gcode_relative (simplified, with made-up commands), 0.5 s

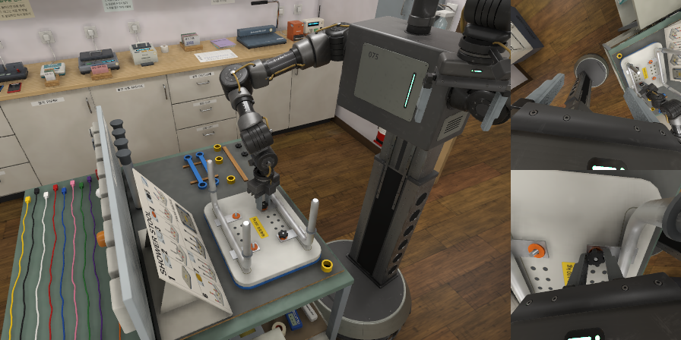R 449 -155 61, 0 0 -100, -99 -15 0, 30. L 302 281 557, 0 0 -100, 64 -76 0, 110. Base. Camera 937 553 876, -43 -67 -61, -84 54 -1

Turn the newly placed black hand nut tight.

T1 G91 G1 X-0.2 Y0.0 Z0.6 A0.0 B0.0 C38.2 S40.7
